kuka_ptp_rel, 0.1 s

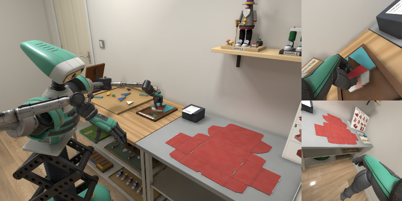R joints 47 116 -11 138 99 -62 44, 404 -290 226, 0 0 -100, 100 0 0, 96, tips 15 -12 123, 21 106 124, 4 106 125, -13 107 122, -28 104 102. L joints 67 67 -54 93 42 -82 72, 588 452 38, -1 0 -100, -66 -75 0, 12, tips 15 -28 124, 15 -66 125, 6 -45 63, -10 -42 56, -22 -41 52. Torso joints 174. Base. Camera 624 -1036 725, -6 92 -39, 100 5 -3

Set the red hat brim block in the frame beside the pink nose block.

L: PTP_REL {A1 0.06, A2 -0.03, A3 0.02, A4 -0.03, A5 0.01, A6 -0.06, A7 -0.06}
L: GRIP(13.4)
L: SET_thumb({thumb_x 0.4, thumb_y 1.3, thumb_z 0.1})
L: SET_index({index_x -0.2, index_y -1.8, index_z 0.1})
